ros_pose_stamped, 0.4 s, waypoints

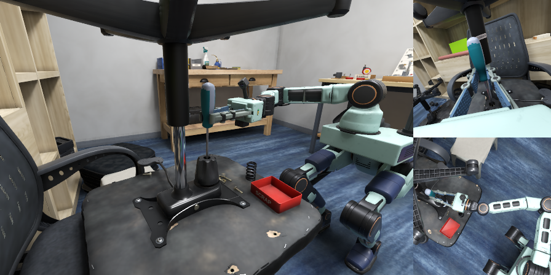R 700 -40 770, 95 31 2, 31 -95 2, 21. Base. Camera 943 390 886, -45 -83 -33, -88 47 0
pose: {position: {x: 0.6997, y: -0.0396, z: 0.7704}, orientation: {x: -0.692, y: -0.117, z: -0.705, w: 0.102}}
gripper: {position: 0.0214}
base: {forward: 0.0000, left: 0.0000, turn_left: 0.000}

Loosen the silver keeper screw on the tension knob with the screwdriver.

pose: {position: {x: 0.7028, y: -0.0416, z: 0.7645}, orientation: {x: -0.673, y: -0.220, z: -0.674, w: 0.210}}
gripper: {position: 0.0000}
base: {forward: -0.0002, left: 0.0000, turn_left: 0.000}
